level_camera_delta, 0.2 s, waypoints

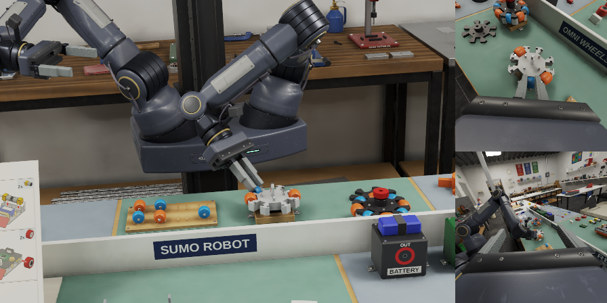R -350 378 1547, 96 7 -28, -29 10 -95, 110. L 23 655 1458, 56 66 -50, -66 0 -75, 15. Base. Camera 717, -2 37 93, 100 5 0

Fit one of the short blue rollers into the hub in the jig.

R500500500500500500500 L500500501501500500515 B500500500
